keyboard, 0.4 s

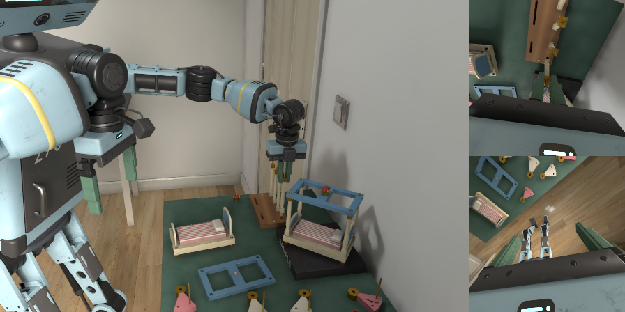R -213 336 568, 0 100 -1, -24 -1 -97, 110. L 155 532 975, 0 100 0, 99 0 16, 12. Base. Camera 1496, 0 43 90, 100 -1 0

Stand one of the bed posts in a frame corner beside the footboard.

L> a45 r21 s54 q1 x5
